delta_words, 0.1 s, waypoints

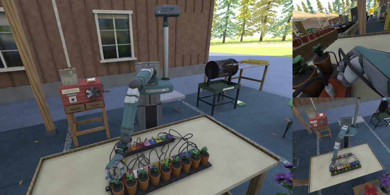R -186 671 530, 33 58 -74, -91 -1 -42, 0, tips 20 36 104, 19 57 108, 7 45 62. Base. Camera 712, -2 37 93, 100 5 0

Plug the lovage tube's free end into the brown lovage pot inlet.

R away 4 tipaway 1 tipright 1t500519489i505480485m500499500 B500500500
